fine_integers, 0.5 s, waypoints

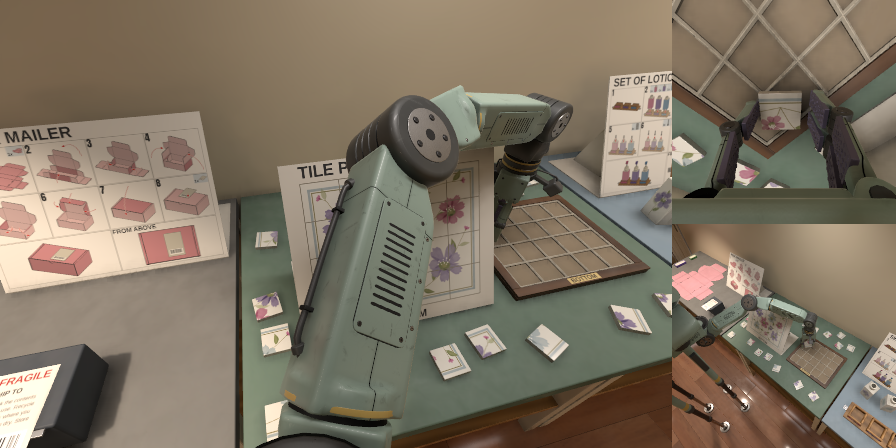R 661 -480 38, -1 2 -100, -71 71 2, 58. Base. Camera 237 -19 513, 72 -17 -68, -23 -97 0
66123,-48047,3839,12039,-28969,-357,5762,0,0,0

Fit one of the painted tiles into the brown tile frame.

66659,-48040,3828,12269,-28900,-75,5762,-4,22,2
